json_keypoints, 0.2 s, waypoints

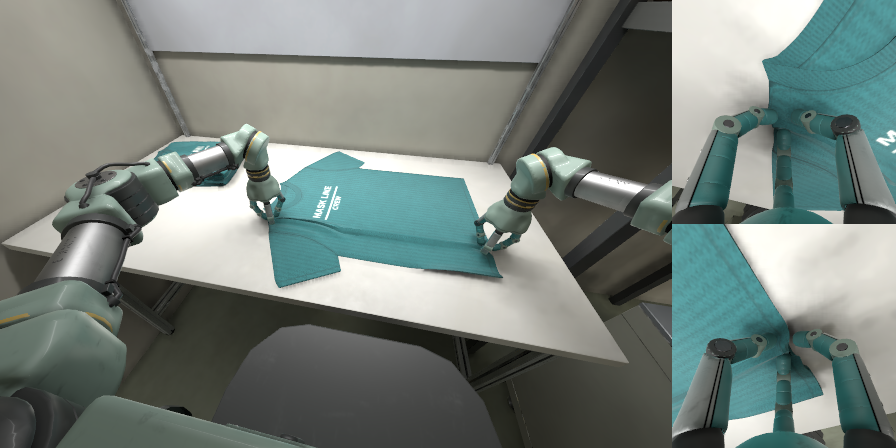R 581 -321 14, 1 0 -100, -87 -50 -1, 21, tips 0 -19 144, 18 10 146, -15 8 144. L 580 316 14, 1 0 -100, 87 -50 1, 19, tips 0 18 145, 15 -8 145, -14 -8 145. Base. Camera 104 15 492, 70 14 -70, 19 -98 0
{"right": {"points": [580.1, -320.8, 133.8, 599.2, -310.5, 14.0, 563.3, -331.2, 13.7], "thumb": [0.0, -18.5, 144.5], "index": [17.8, 10.1, 145.7], "middle": [-15.0, 8.2, 144.3]}, "left": {"points": [579.5, 316.1, 134.2, 597.0, 306.5, 14.4, 563.5, 325.7, 14.1], "thumb": [0.0, 18.1, 144.8], "index": [15.0, -8.3, 145.1], "middle": [-14.4, -8.4, 144.8]}, "base": [0.0, 0.0, 0.000]}

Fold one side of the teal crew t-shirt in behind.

{"right": {"points": [580.7, -319.8, 129.2, 606.8, -305.2, 9.2, 555.2, -335.1, 9.2], "thumb": [0.0, -28.5, 147.5], "index": [23.8, 14.1, 146.7], "middle": [-25.0, 15.2, 147.2]}, "left": {"points": [580.3, 315.8, 129.9, 606.6, 300.9, 9.9, 553.9, 331.1, 9.9], "thumb": [0.0, 29.1, 146.8], "index": [24.2, -13.7, 146.6], "middle": [-25.4, -14.4, 146.8]}, "base": [0.1, 0.0, 0.000]}
